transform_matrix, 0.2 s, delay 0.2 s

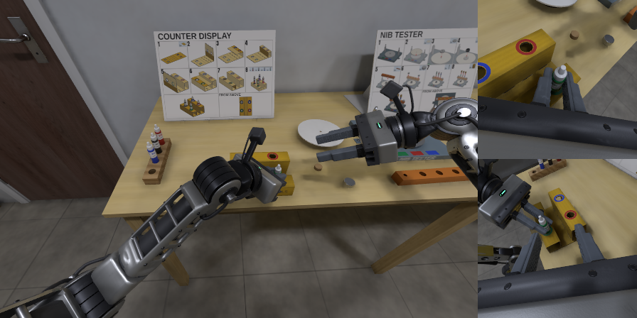R 449 -186 918, 22 85 -49, 97 -25 0, 50. L 435 -93 842, 55 -61 -57, -75 -67 0, 17. Base. Head 0 45. Camera 122 0 1206, 71 0 -70, 0 -100 0
right matrix: 0.119 0.969 0.217 0.449 0.472 -0.247 0.846 -0.186 0.874 0.001 -0.487 0.918; gripper: 0.050
left matrix: 0.381 -0.746 0.546 0.435 -0.423 -0.666 -0.614 -0.093 0.822 0.003 -0.569 0.842; gripper: 0.017
base: 0.000 0.000 0.000
head: 0.001 0.780

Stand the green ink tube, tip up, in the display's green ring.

left matrix: 0.381 -0.746 0.546 0.434 -0.423 -0.666 -0.614 -0.093 0.822 0.003 -0.569 0.840; gripper: 0.000
